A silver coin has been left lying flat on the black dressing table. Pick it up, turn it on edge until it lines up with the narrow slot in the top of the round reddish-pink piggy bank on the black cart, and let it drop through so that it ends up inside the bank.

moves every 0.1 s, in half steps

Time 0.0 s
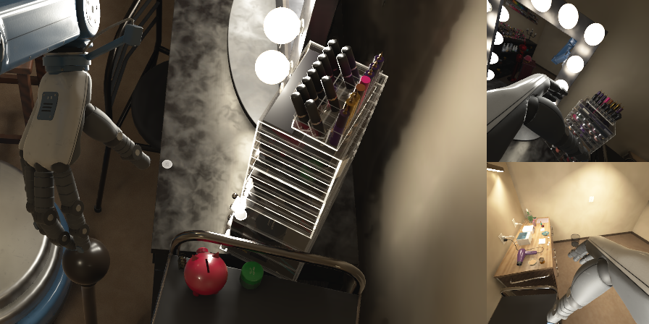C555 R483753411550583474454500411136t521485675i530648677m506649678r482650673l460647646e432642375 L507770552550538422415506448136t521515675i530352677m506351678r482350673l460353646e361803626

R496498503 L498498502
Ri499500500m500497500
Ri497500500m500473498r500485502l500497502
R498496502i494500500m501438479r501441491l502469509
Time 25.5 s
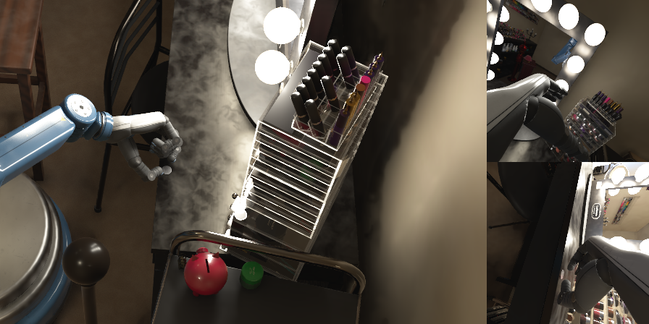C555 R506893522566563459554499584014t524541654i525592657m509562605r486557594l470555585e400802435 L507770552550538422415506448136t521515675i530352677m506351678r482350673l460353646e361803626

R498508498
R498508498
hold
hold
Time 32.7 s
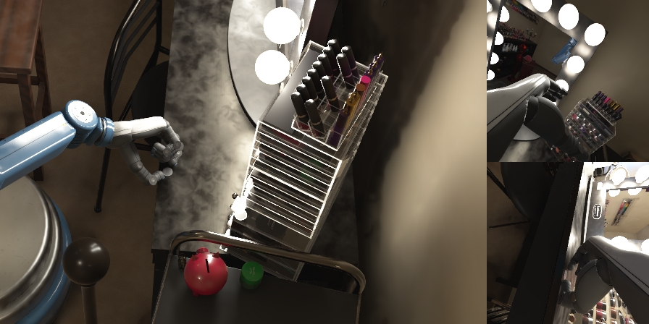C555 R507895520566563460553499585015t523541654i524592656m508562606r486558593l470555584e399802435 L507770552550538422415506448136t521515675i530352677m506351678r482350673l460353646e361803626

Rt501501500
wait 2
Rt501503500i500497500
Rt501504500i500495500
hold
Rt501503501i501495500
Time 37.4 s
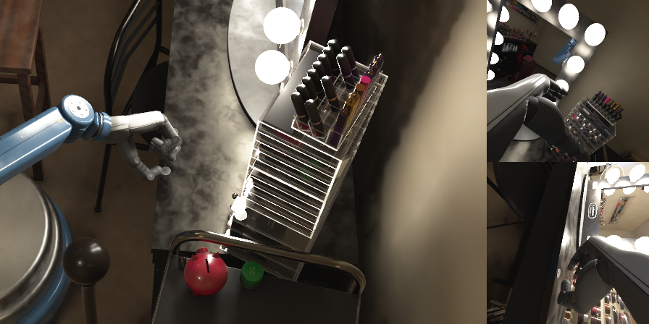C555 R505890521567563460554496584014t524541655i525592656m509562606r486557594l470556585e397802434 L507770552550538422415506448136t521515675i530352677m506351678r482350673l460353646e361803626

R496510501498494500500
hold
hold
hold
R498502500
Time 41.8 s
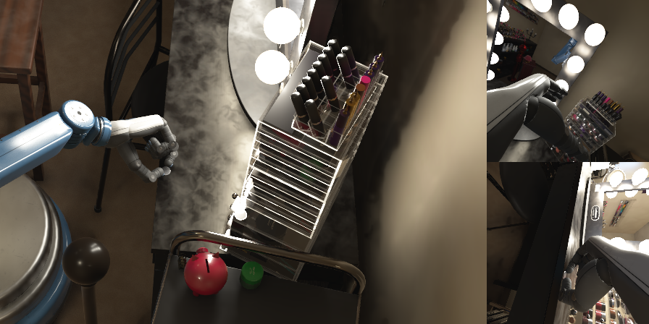C555 R506894522567563461552497585005t524546655i526583657m509562593r486558583l470558575e398803436 L507770552550538422415506448136t521515675i530352677m506351678r482350673l460353646e361803626

R517502495
R524502496m500501500r500502499
R528502495
R528500495
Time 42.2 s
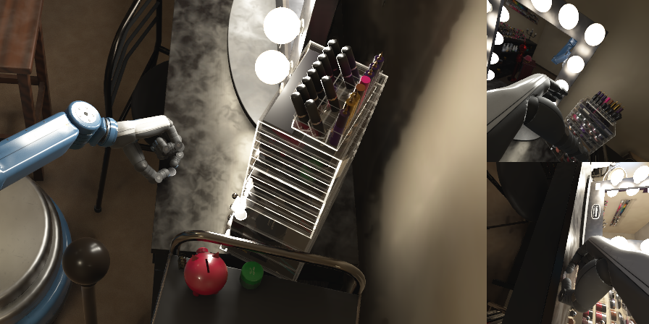C555 R510894522567563461552497585006t524546655i526582657m509563592r486560581l469558574e400803437 L507770552550538422415506448136t521515675i530352677m506351678r482350673l460353646e361803626

R528500495
R526500495
R522502496
R516500497
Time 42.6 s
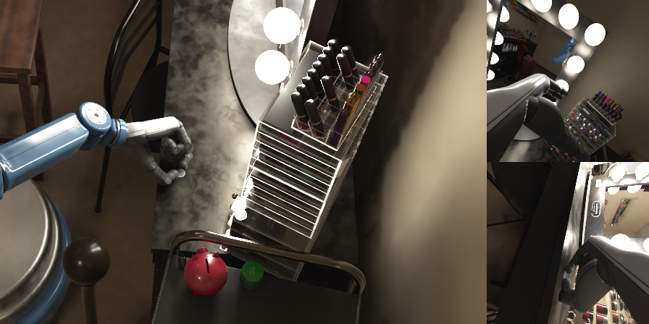C555 R515894521567563461552497585006t524546655i526582657m509563592r486560581l469558574e403802438 L507770552550538422415506448136t521515675i530352677m506351678r482350673l460353646e361803626

R510500498
R506500499
hold
hold
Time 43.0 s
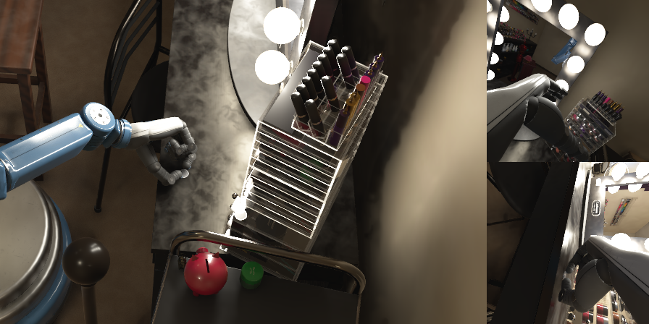C555 R517894521567563461552497585006t524546655i526582657m509563592r486560581l469558574e404802439 L507770552550538422415506448136t521515675i530352677m506351678r482350673l460353646e361803626

hold
Rt500503499i500498499
Rt500499500i500499500
Ri500501500
hold
Rt500498500i500502500
Ri500503500
Rt500494500i499507500m500500501r500500501l500500501
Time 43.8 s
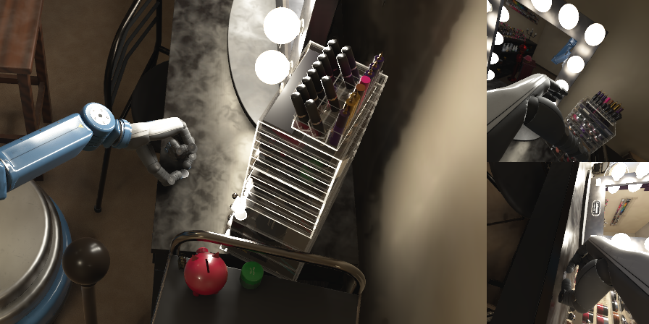C555 R517894521567563461552497585008t523544655i526583657m509563592r486560581l469558574e404802439 L507770552550538422415506448136t521515675i530352677m506351678r482350673l460353646e361803626

Rt501491502i499512500m500499506r500499502l500500503
Ri498511500m500499510r500496505l500500505
Rt501494501i499504500m500499510r500498509l501497507
Rt502497500i500499500m500500507
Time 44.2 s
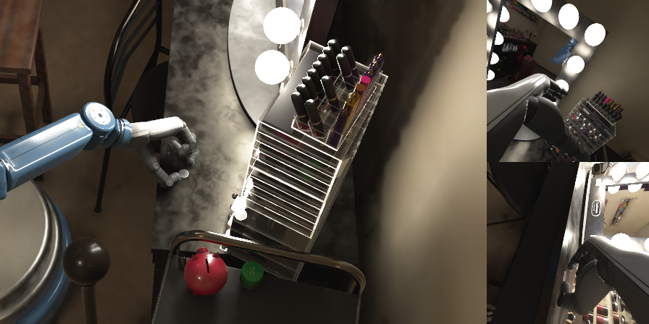C555 R517894521567563461552497585020t523537656i524595657m509562601r486557587l469557580e404802439 L507770552550538422415506448136t521515675i530352677m506351678r482350673l460353646e361803626

Rt502498499i500497500l501498504
Rr500500503l500500502
Rt502500500i500499500m499500501l500500502
R498500498500500500500t502501500
Rt502502500
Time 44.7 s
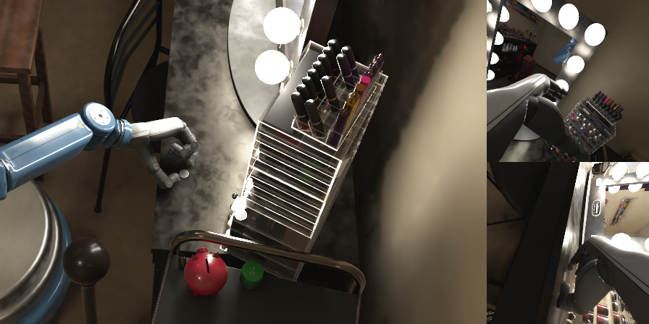C555 R517895521567563461552497585020t524536654i524592657m509562605r486557593l469555584e404802439 L507770552550538422415506448136t521515675i530352677m506351678r482350673l460353646e361803626

Rt502502500r500500501
R498498500
R500496498t502502501
R500494498500502500500t502503501
R502496498
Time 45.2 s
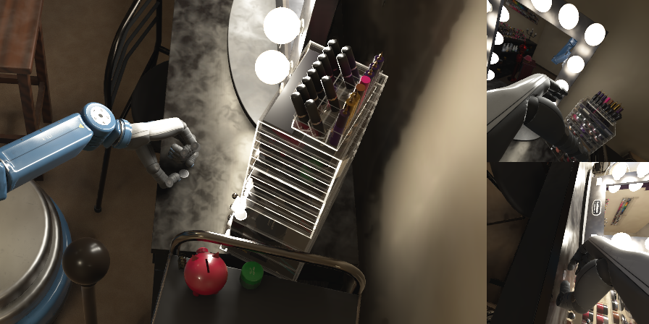C555 R517894521567563460553498585017t525539655i524592657m508562605r486557594l469555585e404802438 L507770552550538422415506448136t521515675i530352677m506351678r482350673l460353646e361803626

R500500500498502502500
hold
R500502498
Rt501500500
Rt501500500
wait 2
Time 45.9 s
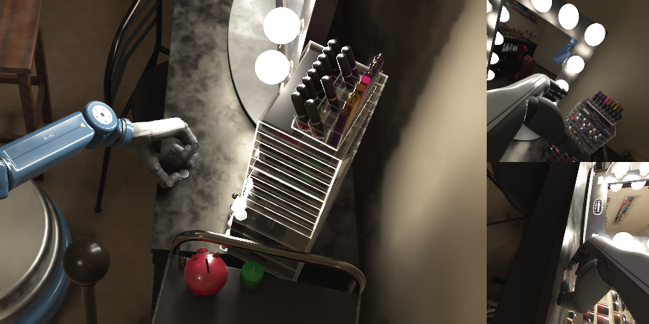C555 R517895521566563459553499585016t524540654i524592657m508562605r486557594l469555585e405802439 L507770552550538422415506448136t521515675i530352677m506351678r482350673l460353646e361803626

Rt501499501
hold
R498502498
hold
Rt501499501
R500502498
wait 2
Rt501504501i500496500
Rt501505500i501495500
R501502496i501495500
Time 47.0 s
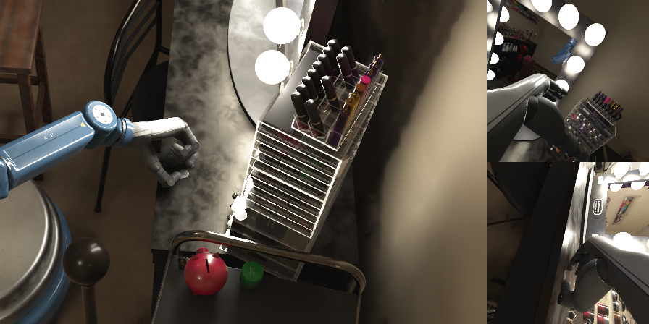C555 R517895521566563459553499585013t523542655i525591657m508562605r486557594l469555585e405802439 L507770552550538422415506448136t521515675i530352677m506351678r482350673l460353646e361803626

Rt501504500i501494500
hold
Ri500495500
Rt500503500i500494500
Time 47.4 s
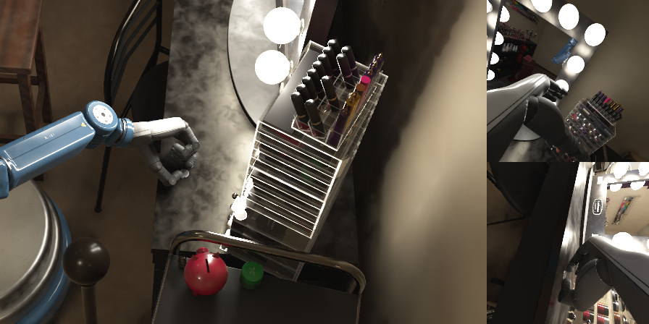C555 R517894521566563460553499585007t524545655i525586657m508562605r486557594l469555585e405802439 L507770552550538422415506448136t521515675i530352677m506351678r482350673l460353646e361803626

hold
Rt501504500i501494500
Rt500504500i501494499
Rt500499500i500497499
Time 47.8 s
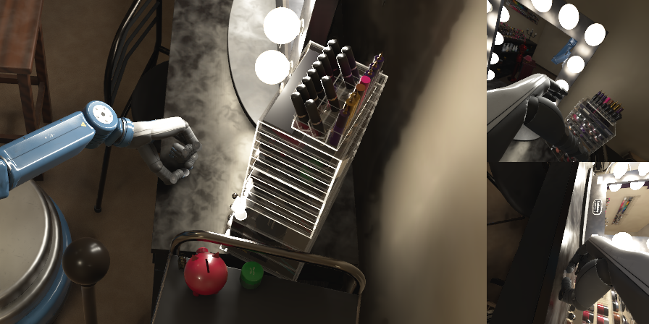C555 R517894521566563460553498585003t524548655i525583658m508562605r486557594l469555585e405802439 L507770552550538422415506448136t521515675i530352677m506351678r482350673l460353646e361803626

Rt500501499i500496498r500500499l501500499
Rt501503498i501495497m500500496r500500496l501501496
R497502494
Rt501504498i501495498m500500495r500500496l501501496
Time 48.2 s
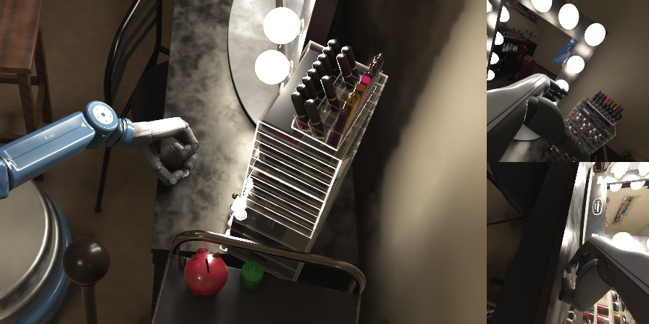C555 R517894521566563460553499585003t524548655i525583657m509562601r486557590l470556581e405802439 L507770552550538422415506448136t521515675i530352677m506351678r482350673l460353646e361803626

Rm500500495r500500496l501501497
R497504496r500500496l500501497
Rm500500496r500501496l500501497
Rm500500496r499501496l500501497
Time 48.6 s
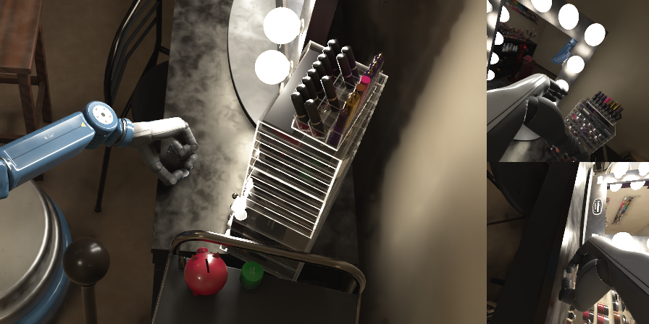C555 R517894521566563460553499585004t524548655i525583657m509562596r486558585l470558577e405802439 L507770552550538422415506448136t521515675i530352677m506351678r482350673l460353646e361803626

hold
Rm500501497r499501497l500501498
hold
hold
R498500498500500500500t500502499i500497499
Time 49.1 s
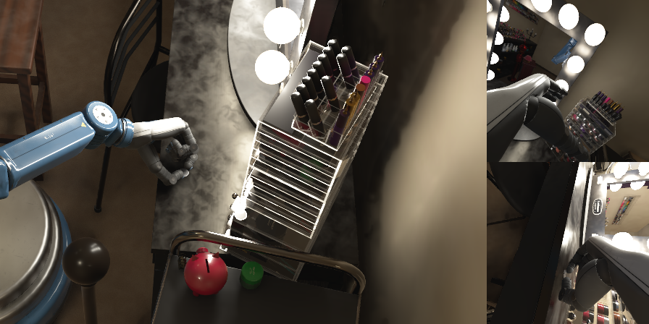C555 R517894521566563460553499585004t524548655i525583657m509563592r486558582l469559574e405802439 L507770552550538422415506448136t521515675i530352677m506351678r482350673l460353646e361803626

R497502496t500500501i500499500m500499501r500500501l500500501
Rt500499500i500501500
Rt500499500
Rt500498500i500502500
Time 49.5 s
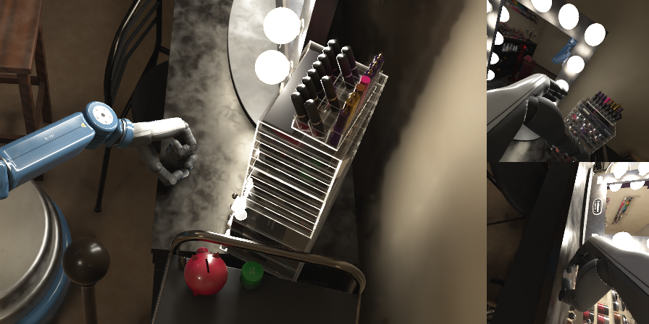C555 R517894521566563460553498585005t524547655i525584657m509562593r486558583l469559575e405802439 L507770552550538422415506448136t521515675i530352677m506351678r482350673l460353646e361803626

Rt500498500
Rt500494500i499507500m500500501l501499500
Rt501491501i499511500m500500506r500498504l501498504
Rt501491501i499511500m500500509r501497505l500499504
Rt501493501i499508500m500500509r501497505l500500504
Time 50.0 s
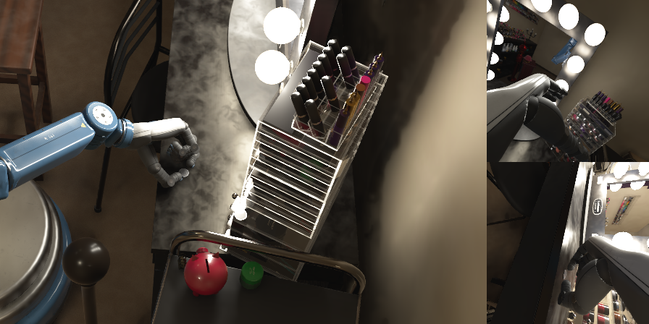C555 R517895521566563460553499585017t523540655i524594657m509562599r486556587l469557578e405802439 L507770552550538422415506448136t521515675i530352677m506351678r482350673l460353646e361803626

Rt502496500i500501500m500500506r500500503l500500502
Ri500497500r500500503l500500502
Ri500496500m500500502l500500502
Rt502500501i500497500r500500502l500500502
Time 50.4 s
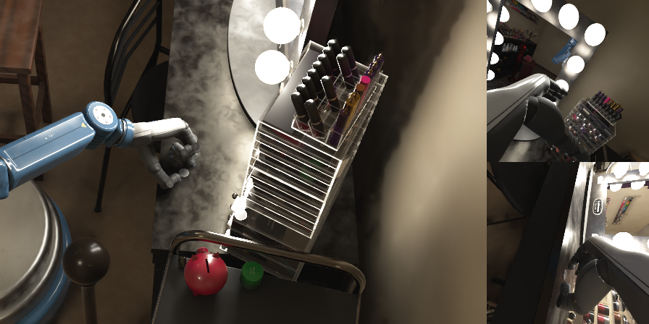C555 R517895521566563460553499585020t524536654i524594657m509561604r486555591l469558581e405802439 L507770552550538422415506448136t521515675i530352677m506351678r482350673l460353646e361803626

Rt501504501r499502503l501498503
Rt500503500i500498499m500501500r499502502
Rt501505499i501497498m500500496r500501497l501499498
Ri501497499m500500495l501501496
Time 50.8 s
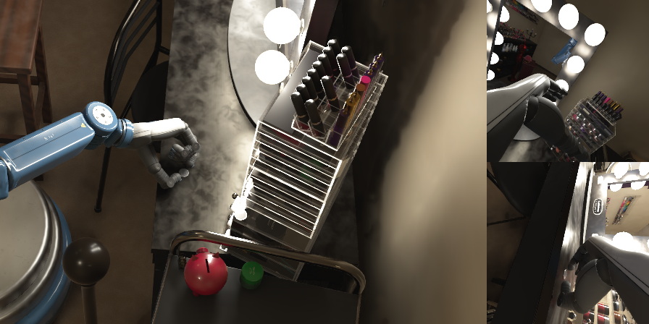C555 R517895521566563460553499585016t523539654i525592656m509562604r486557592l469556583e405802439 L507770552550538422415506448136t521515675i530352677m506351678r482350673l460353646e361803626

R498498498m500500495r500500496
R496498499t501502500i500498500m500500495r500500496l501501497
R493498497t501502500m500500496r500501496l500501497
R494498499m500500496r500501496l500501497
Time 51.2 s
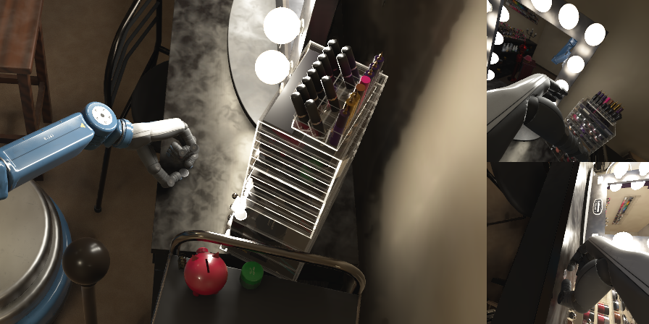C555 R517895520566563460553499585011t524543653i525589655m509562597r486557587l470557578e404802439 L507770552550538422415506448136t521515675i530352677m506351678r482350673l460353646e361803626

R496500499t500499501i499503501m500500509r500500504l500499503
Rt500498501m500501509
R498500500t500497502m500500504
Rt501497502i500501501m500501502r500500503l500500502
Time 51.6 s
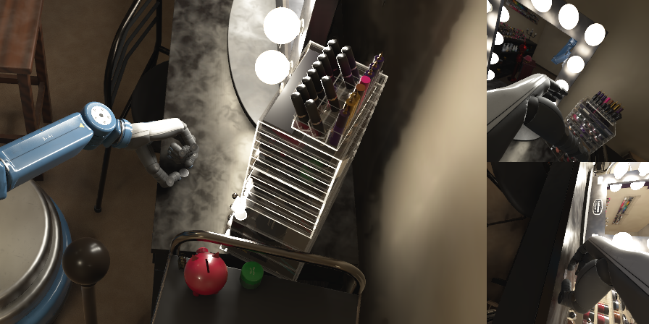C555 R516895521566563460553499585013t524543654i524592656m509562604r486557590l470556581e404802439 L507770552550538422415506448136t521515675i530352677m506351678r482350673l460353646e361803626

Rm500500502r500500503l500500502
Rl500500502
Rt502498501r500500502
Rl501499501
R499502496t502498501l501499501
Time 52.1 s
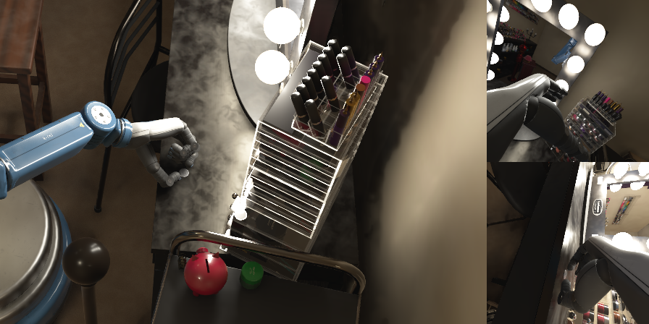C555 R516895521566564460553499585014t524542654i525592657m509562606r486557594l470555584e404802439 L507770552550538422415506448136t521515675i530352677m506351678r482350673l460353646e361803626

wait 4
Ri499501500
Rt502498502
hold
Rt503497502i500499500
hold
Rt502500501i500498500
R497504496t501504500i501495500
Ri501495500
R500502498t501504500i501494500
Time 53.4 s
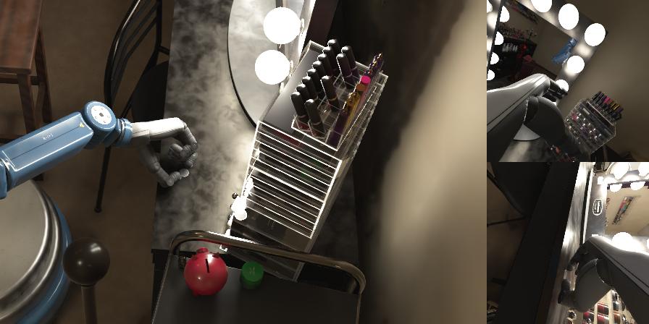C555 R516895521566563460553499585011t524544655i525590657m509562606r486557594l470555584e404802439 L507770552550538422415506448136t521515675i530352677m506351678r482350673l460353646e361803626

Ri501494500
Rt501502500i501494500
Rt500503500i500494499
Rt500503500i500494499
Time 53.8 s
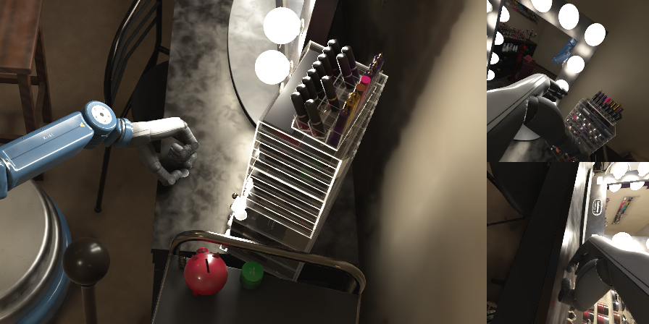C555 R517894521566563460553498585006t524546655i525585657m509562606r486557594l470555584e404802439 L507770552550538422415506448136t521515675i530352677m506351678r482350673l460353646e361803626

Rt500504500i501494500
Rt500500499i500498499
R497502494t501502498i501497498m500500497r499501498l500500498
Rt501503498i501496497m500499495r500500496l501500496
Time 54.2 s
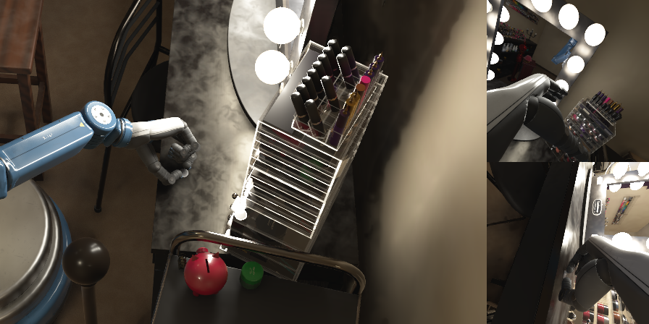C555 R517894521566563460553498585004t524547654i525583657m509562605r486557594l470555584e404802439 L507770552550538422415506448136t521515675i530352677m506351678r482350673l460353646e361803626

Rt501504499i501495498r500500496
R497502496m500500495r500500496l501501496
Rm500500495r500500496l501501496
Rr500500496
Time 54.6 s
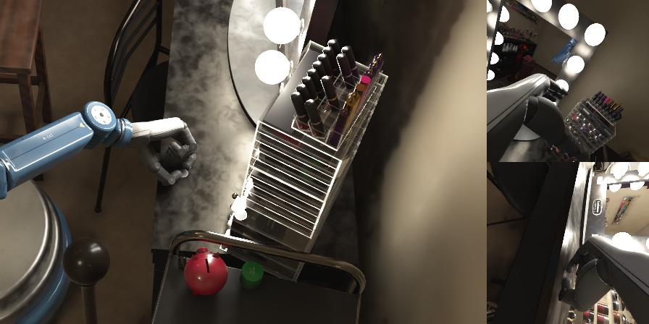C555 R517894521566563460553498585004t524547654i525584657m509561598r486557588l470556579e404802439 L507770552550538422415506448136t521515675i530352677m506351678r482350673l460353646e361803626

Rm500500496r500501496l500501497
hold
R498498498m500501497r499501497l500501498
hold
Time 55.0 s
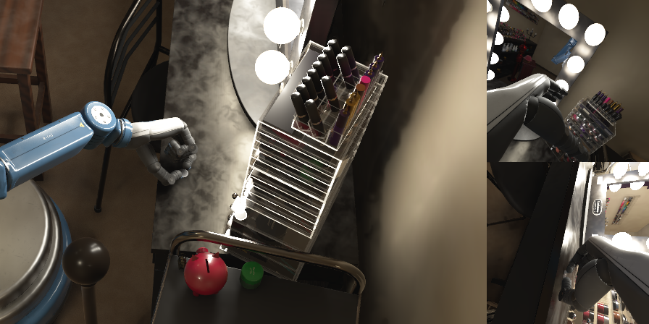C555 R516894521566564460553498585004t524547655i525583657m509562594r486558584l470558576e404802439 L507770552550538422415506448136t521515675i530352677m506351678r482350673l460353646e361803626

R497498496m500502498r499502498l500501498
R499494496t500502499i500496498m500501499l500501500
R500492498m500500501r500502500l500500501
R500488500m500499503r500500502l501499502
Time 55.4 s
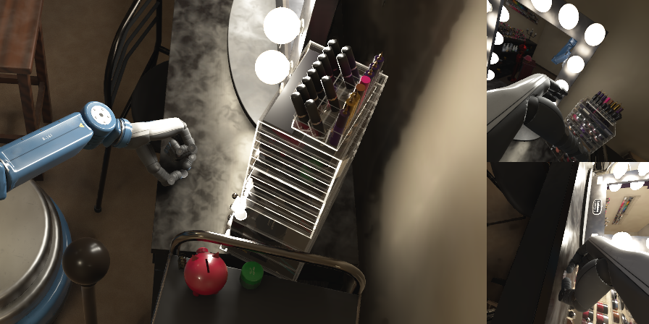C555 R516894520566563460553499585005t524547655i525583657m509563592r486559582l469559575e404802438 L507770552550538422415506448136t521515675i530352677m506351678r482350673l460353646e361803626

R498488500i500497499l501499502
R498490500m500500502r500499502l501499502
R498492500
hold
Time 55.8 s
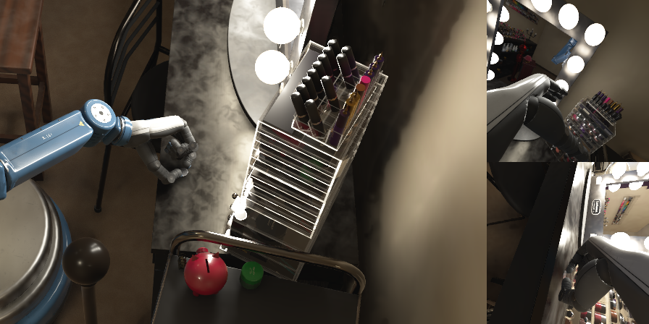C555 R516892520566563460553499585005t524547655i525583657m509562595r486559585l470557577e404802437 L507770552550538422415506448136t521515675i530352677m506351678r482350673l460353646e361803626

hold
hold
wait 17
R498494498502502500500
R498488498504504499500
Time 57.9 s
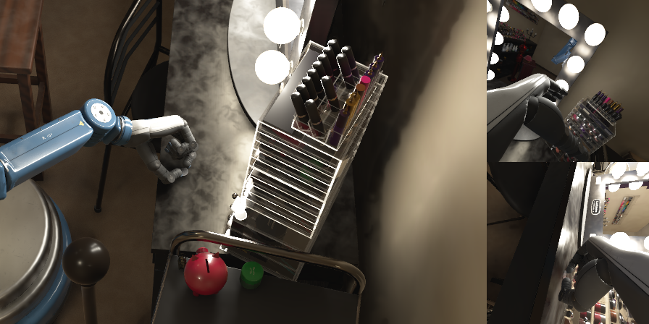C555 R516892520566564460554498584005t524547655i525583657m509562595r486558585l470557577e404802437 L507770552550538422415506448136t521515675i530352677m506351678r482350673l460353646e361803626

R500478498506508497500
R500470498508512497500
R500458498511516496500
R497446496518520497500
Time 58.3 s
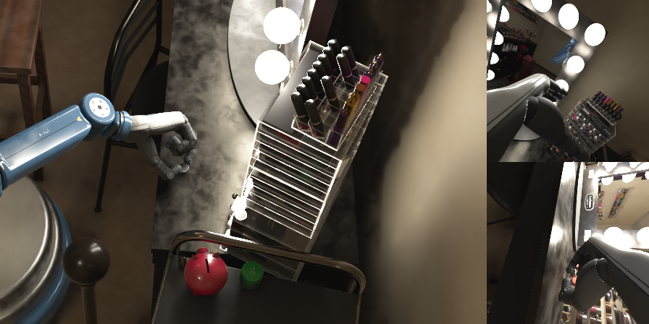C555 R516886520564565459560493580005t524547655i525583657m509562595r486558585l470557577e401803437 L507770552550538422415506448136t521515675i530352677m506351678r482350673l460353646e361803626

R497434492522526496500
R498426488523530494500e472506501
R497424484523532494500t501504498i501496498e470506505
R497424480523532494500r500501499l500500499e468506506
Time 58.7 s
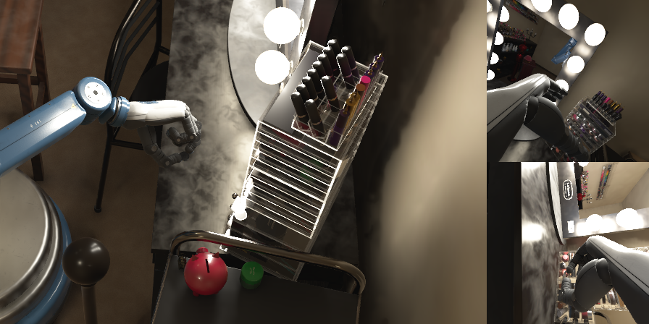C555 R515873518557571459573479565005t524547655i525583657m509562595r486558585l470557577e394803436 L507770552550538422415506448136t521515675i530352677m506351678r482350673l460353646e361803626

R496426478523532494500i501495498m500500499r500501498l500501499e467506510
R495426474523532492500t501505499m500501498r500501497l500501498e470506512
R497428470523532492500t500505499m500501497
R496428466523532494500l501501498
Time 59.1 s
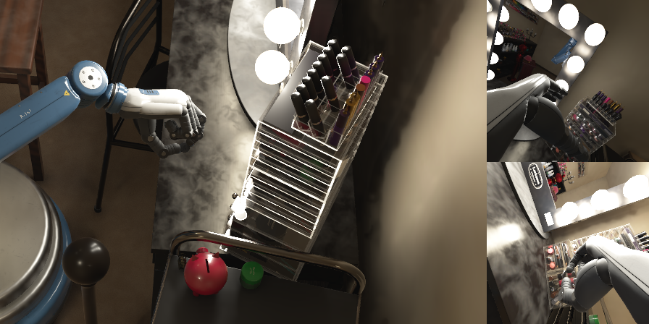C555 R515858513551577461584466543005t525547655i526583657m509563593r486560583l469558575e387804437 L507770552550538422415506448136t521515675i530352677m506351678r482350673l460353646e361803626

R495430462523532494500m500500498r500501499
R497432460521532494500
R496436456521534494500e476504514
R496436452523534494500
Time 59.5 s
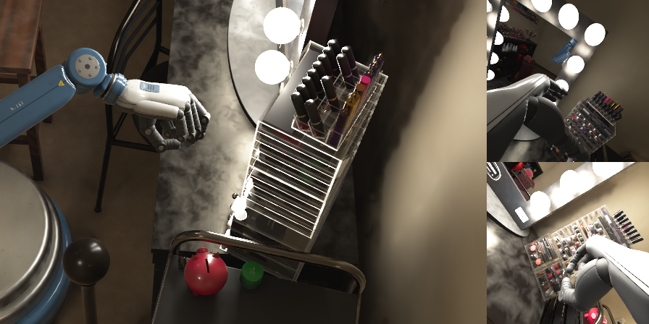C555 R514845505545582465589458517005t524547655i525583657m509563591r486560582l470559574e381805438 L507770552550538422415506448136t521515675i530352677m506351678r482350673l460353646e361803626

R495440448523532494500
R496442446523532494500
R496446444524532496500
R497446440524534496500
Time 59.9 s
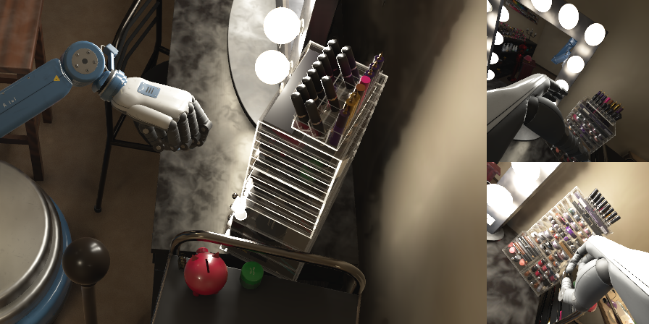C555 R513834495541587472589455490005t524547655i525583657m509563591r486560582l470559574e375805440 L507770552550538422415506448136t521515675i530352677m506351678r482350673l460353646e361803626

R497452436523534494500e487504517
R499456435523532494500
R498458431521532494500
R500460429524532496500
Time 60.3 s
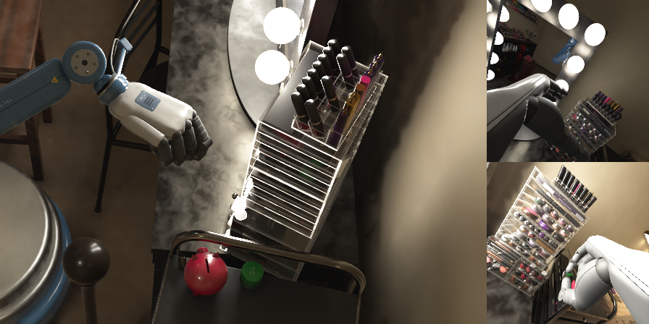C555 R513825482538590479582457463005t524547655i525583657m509563591r486560582l470559574e372806443 L507770552550538422415506448136t521515675i530352677m506351678r482350673l460353646e361803626

R499468427524532496500e495502517
R501472425524532496500e502502510
R501476425523534494500e509500496
R501482425523534494500e517498479
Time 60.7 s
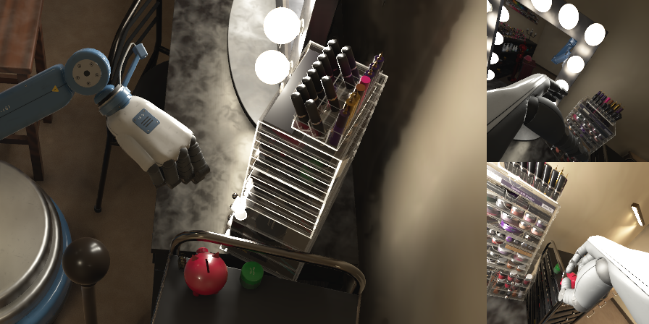C555 R514820468537592488571464439005t524547655i525583657m509563591r486560582l470559574e371806444 L507770552550538422415506448136t521515675i530352677m506351678r482350673l460353646e361803626

R502488422524532496500e517498483
R504492420524532496500e512500500
R506500422524532496500
R507510424524532496500e511502514
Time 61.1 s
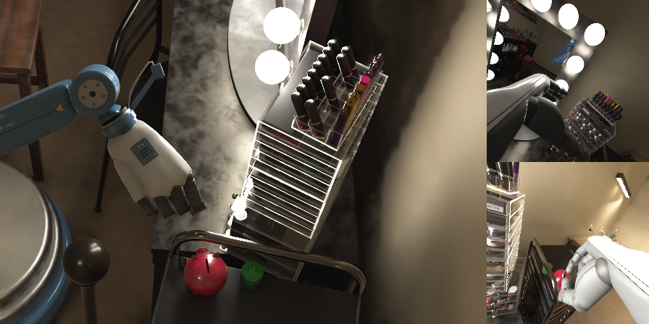C555 R515819454538593496556474422005t524547655i525583657m509563591r486560582l470559574e372806443 L507770552550538422415506448136t521515675i530352677m506351678r482350673l460353646e361803626

R507520428524532496500e518498485
R508528432521532494500e520496478
R510536439522530496500e518500497
R510542452520526497500e515504518
